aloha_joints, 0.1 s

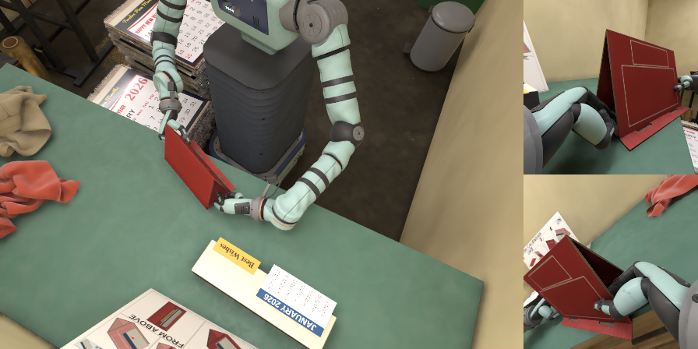R joints 30 15 -38 108 27 -50 122, 487 79 42, 14 97 -19, 94 -19 -29, 0, tips 16 20 104, 16 29 100, 5 29 100. L joints 30 47 -13 74 141 -73 -8, 527 247 9, -18 -80 -57, -87 40 -29, 0, tips 17 -37 68, 14 -42 105, 5 -37 63. Torso joints 222. Base. Camera 768 545 904, -36 -24 -90, -60 80 2
[0.519, 0.820, -0.227, 1.298, 2.468, -1.278, -0.140, 0.00, 0.017, -0.037, 0.068, 0.014, -0.042, 0.105, 0.005, -0.037, 0.063, 0.515, 0.261, -0.657, 1.889, 0.474, -0.871, 2.128, 0.00, 0.016, 0.020, 0.104, 0.016, 0.029, 0.100, 0.005, 0.029, 0.100, 0.222, 0.000, 0.000, 0.000]

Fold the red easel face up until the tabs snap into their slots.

[0.522, 0.813, -0.238, 1.283, 2.455, -1.281, -0.145, 0.00, 0.017, -0.037, 0.068, 0.011, -0.046, 0.105, 0.005, -0.037, 0.062, 0.512, 0.256, -0.660, 1.884, 0.468, -0.874, 2.126, 0.00, 0.017, 0.051, 0.091, 0.014, 0.017, 0.092, 0.005, 0.027, 0.099, 0.221, 0.000, 0.000, 0.000]
